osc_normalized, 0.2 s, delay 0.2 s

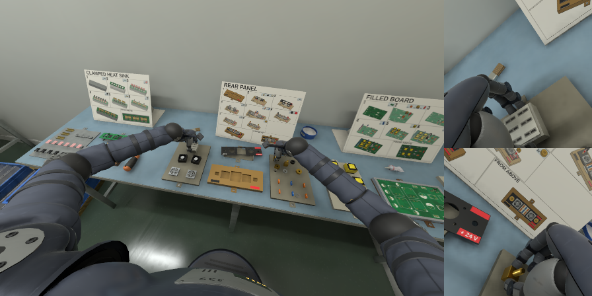R 622 -161 836, 0 0 -100, 100 2 0, 6, tips 15 31 124, 15 60 126, 6 43 73, -10 41 66, -22 39 59. L 611 272 836, 0 0 -100, -100 -2 0, 45, tips 15 -15 125, 24 -75 126, 6 -76 126, -10 -40 66, -21 -39 59. Base. Camera 127 15 1426, 64 13 -76, 19 -98 0

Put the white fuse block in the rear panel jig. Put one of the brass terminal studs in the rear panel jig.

[0.001, 0.000, 0.016, 0.000, 0.000, 0.000, 1.00, 0.000, 0.000, 0.000, 0.000, 0.000, 0.000, 0.000, 0.000, -0.007, 0.000, -0.001, -0.016, 0.001, 0.007, -0.008, 0.001, 0.000, 0.016, 0.000, 0.000, 0.000, 0.41, 0.000, -0.011, -0.001, 0.004, 0.016, 0.000, 0.000, 0.016, 0.004, 0.000, 0.001, -0.017, 0.003, 0.000, -0.011, 0.000, 0.000, 0.000]
